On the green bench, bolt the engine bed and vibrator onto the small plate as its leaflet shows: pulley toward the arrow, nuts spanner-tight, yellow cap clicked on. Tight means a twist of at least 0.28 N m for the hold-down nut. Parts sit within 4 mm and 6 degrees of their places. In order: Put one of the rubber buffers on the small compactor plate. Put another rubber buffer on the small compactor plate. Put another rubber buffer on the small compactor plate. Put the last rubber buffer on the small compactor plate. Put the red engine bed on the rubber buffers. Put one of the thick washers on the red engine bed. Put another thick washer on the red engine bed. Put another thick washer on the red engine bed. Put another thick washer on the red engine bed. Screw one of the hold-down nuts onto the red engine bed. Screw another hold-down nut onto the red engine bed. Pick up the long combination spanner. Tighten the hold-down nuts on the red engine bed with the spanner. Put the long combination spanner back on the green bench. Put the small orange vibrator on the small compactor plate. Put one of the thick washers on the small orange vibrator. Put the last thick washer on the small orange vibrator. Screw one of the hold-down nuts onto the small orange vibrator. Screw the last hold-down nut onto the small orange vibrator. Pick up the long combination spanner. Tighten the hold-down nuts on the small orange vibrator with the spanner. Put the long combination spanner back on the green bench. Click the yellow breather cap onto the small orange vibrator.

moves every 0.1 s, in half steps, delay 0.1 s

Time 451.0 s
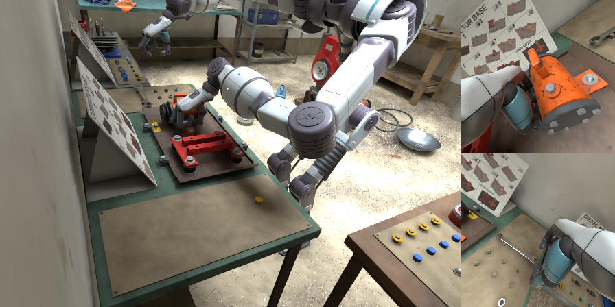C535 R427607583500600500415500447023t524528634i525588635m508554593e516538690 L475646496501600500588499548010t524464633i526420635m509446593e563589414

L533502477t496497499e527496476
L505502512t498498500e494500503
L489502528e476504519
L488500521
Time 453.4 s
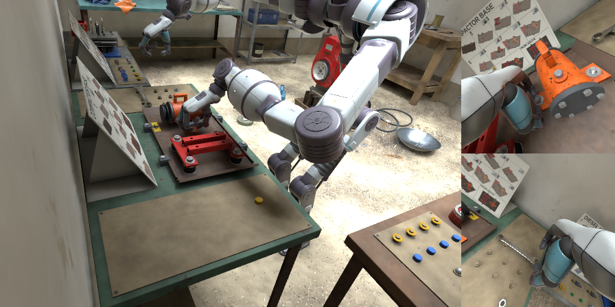C535 R427607581500600501415500447023t524528634i525588635m508554593e516538689 L479646496500600500588501548012t523463633i525416636m509446593e565590413

L485498457
L519498451e534486464
L543500465e538490466
L534502501t496496499i500499500
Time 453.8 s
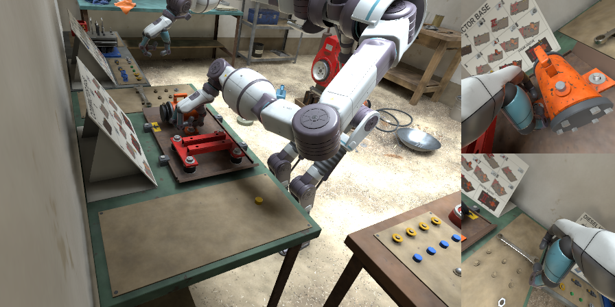C535 R427607582500600500415500447023t524528634i525588635m508554593e516538690 L477645493500600500588500548014t527467634i526420635m509446593e566588412

L514502540
L481500549t500499500
L459500536i500503499
L465500496i500505499e482490508
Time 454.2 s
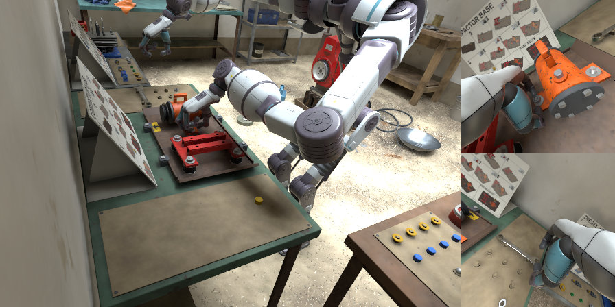C535 R427607581499600501415500447023t524528634i525588635m508554593e516538689 L480646495499600500588501548013t524464633i525415636m509446593e566590413

L485500457i500502500e513482477
L519500451e536488465
L541500464t497499499i500499500e541496468
L537502500t494496498e519504487
